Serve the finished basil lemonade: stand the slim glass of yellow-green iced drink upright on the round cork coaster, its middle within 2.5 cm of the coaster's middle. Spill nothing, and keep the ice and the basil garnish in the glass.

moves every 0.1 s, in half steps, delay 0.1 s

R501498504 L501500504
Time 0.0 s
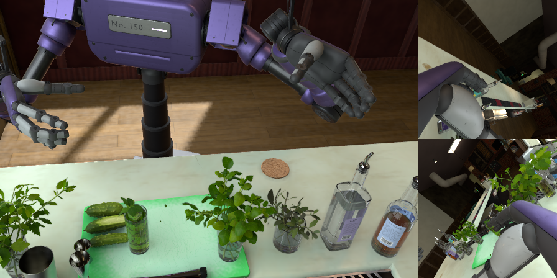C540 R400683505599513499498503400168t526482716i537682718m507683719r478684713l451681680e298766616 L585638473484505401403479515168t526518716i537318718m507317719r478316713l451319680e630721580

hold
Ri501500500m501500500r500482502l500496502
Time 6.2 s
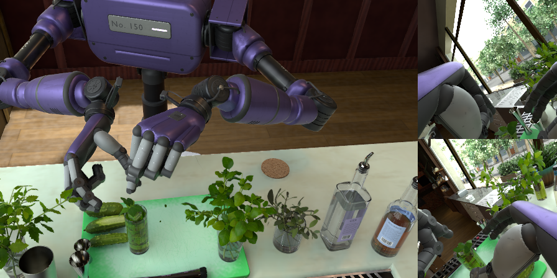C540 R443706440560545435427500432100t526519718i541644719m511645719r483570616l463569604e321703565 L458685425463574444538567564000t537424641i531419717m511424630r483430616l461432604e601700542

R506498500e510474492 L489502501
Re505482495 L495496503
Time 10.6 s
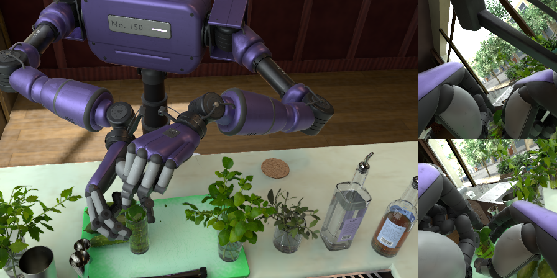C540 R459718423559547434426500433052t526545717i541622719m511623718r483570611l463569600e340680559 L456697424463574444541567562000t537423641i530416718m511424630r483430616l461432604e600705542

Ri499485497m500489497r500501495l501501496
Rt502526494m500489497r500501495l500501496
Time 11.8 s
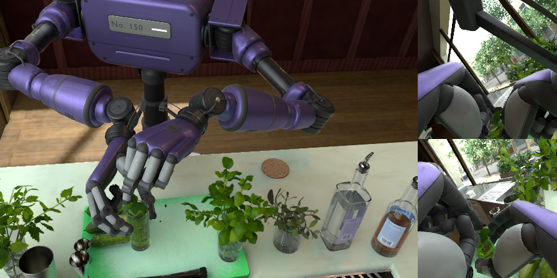C540 R460714424560548436426501432051t524545717i541621720m511623719r483575598l461573589e340678559 L457693425463574444541567562000t537423641i530416718m511424630r483430616l461432604e600704542

R523476523499492502500 L523480521
R529480529502492501500 L532484527502500499500
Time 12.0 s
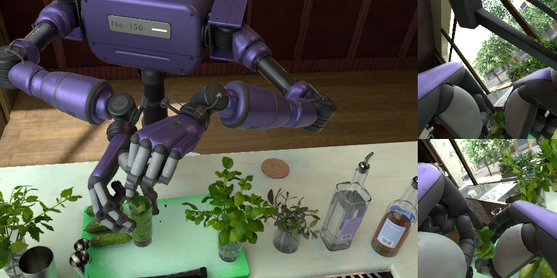C540 R462712426560548437427500431051t524545717i541621720m511623719r483575598l461573589e340676559 L459691426464574444540567563000t537423641i530416718m511424630r483430616l461432604e602703543

R538486535502490501500 L540488534
R547486540500488500500 L548490538502498499500
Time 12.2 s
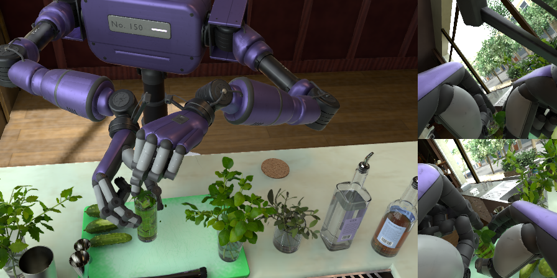C540 R466710429562549439430501429051t524545717i541621720m511623719r483575598l461573589e340675559 L463690429464575444540567563000t537423641i530416718m511424630r483430616l461432604e605702545

R554490546498486499500 L554494544
R560494552498484499500 L559496549505498497500e541480532
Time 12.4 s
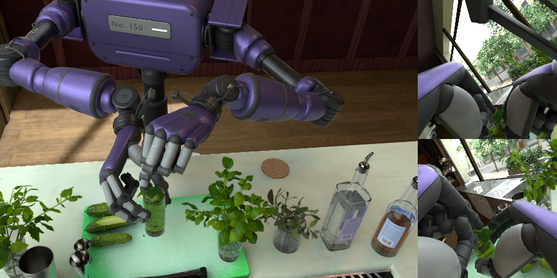C540 R471710433565549442433501425051t524545717i541621720m511623719r483575598l461573589e341674559 L468689433465575443539567563000t537423641i530416718m511424630r483430616l461432604e610701548

R564496555500482500500 L568498554
R571494559501480498500 L573496557505498497500
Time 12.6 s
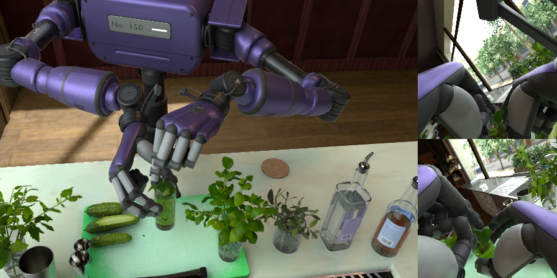C540 R478710439568549446438500422051t524545717i541621720m511623719r483575598l461573589e342675558 L475689439466575444539566564000t537423641i530416718m511424630r483430616l461432604e616699554

R575494560501478498500 L577500558505498497500
R576496562500478500500 L579500561507498496500
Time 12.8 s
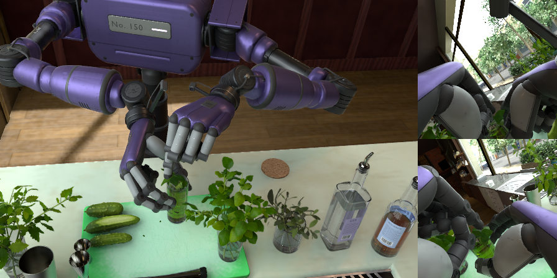C540 R487709445573549451444501417051t524545717i541621720m511623719r483575598l461573589e343675558 L483688445466575443538566565000t537423641i530416718m511424630r483430616l461432604e624696561

R574494562500480500500 L581498561
R574494562500480500500 L581498561507498496500
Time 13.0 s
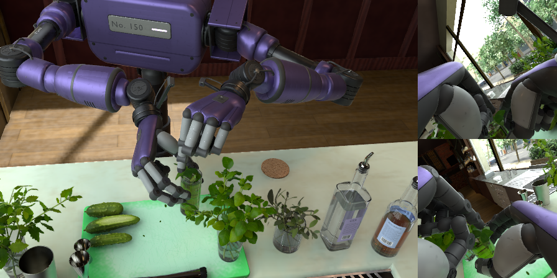C540 R495710452576549457450501413051t524545717i541620720m511623719r483575598l461573589e345675558 L492689451467576444538565566000t537423641i530416718m511424630r483430616l461432604e631693570

R576494564500478500500 L583498562507498496500
R576496562501478498500 L583498562507498496500
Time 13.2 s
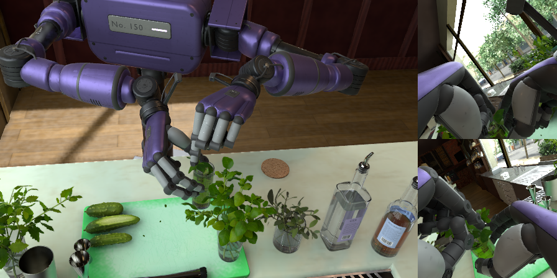C540 R504709459579549463457501410051t524545717i541620720m511623719r483575598l461573589e348675558 L501689458469577444538564567000t537423641i530416718m511424630r483430616l461432604e638689580

R574496562501478498500 L583498560
R576496562498478499500 L583498560507496498500
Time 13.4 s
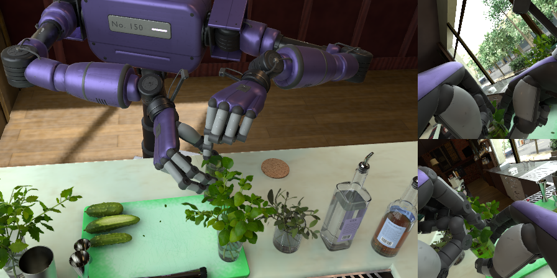C540 R513709466582549470465501406051t524545717i541620720m511623719r483575598l461573589e350675558 L509689465469578445538563568000t537423641i530416718m511424630r483430616l461432604e645683592

R576494562498480499500e534502499 L584498563507496498500
R576496562501480498500 L584498563507498496500
